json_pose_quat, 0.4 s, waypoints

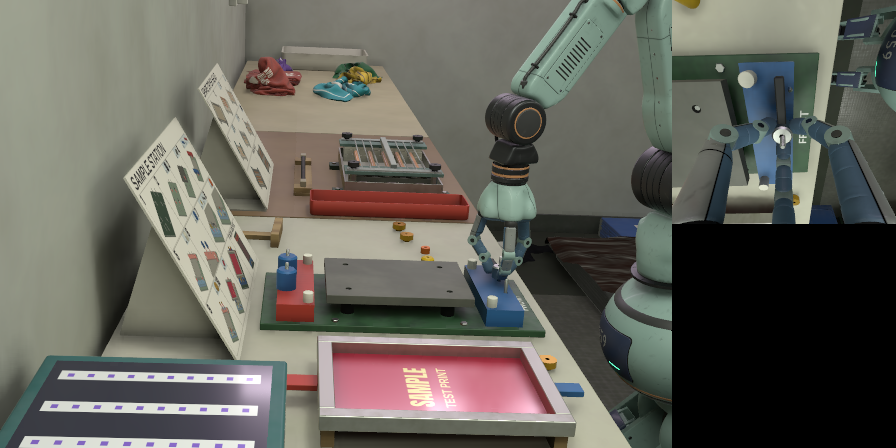R 277 81 64, -1 0 -100, -85 52 1, 18, tips 0 -18 146, 14 7 146, -15 8 146. Base. Camera 628 1444 561, -5 -95 -30, -100 4 5
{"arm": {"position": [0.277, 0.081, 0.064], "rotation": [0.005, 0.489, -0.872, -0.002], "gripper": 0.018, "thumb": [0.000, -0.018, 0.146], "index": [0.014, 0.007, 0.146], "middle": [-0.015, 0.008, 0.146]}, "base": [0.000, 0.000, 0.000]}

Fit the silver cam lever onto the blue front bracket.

{"arm": {"position": [0.277, 0.081, 0.056], "rotation": [0.004, 0.489, -0.872, -0.001], "gripper": 0.027, "thumb": [0.000, -0.025, 0.146], "index": [0.018, 0.010, 0.146], "middle": [-0.020, 0.011, 0.147]}}
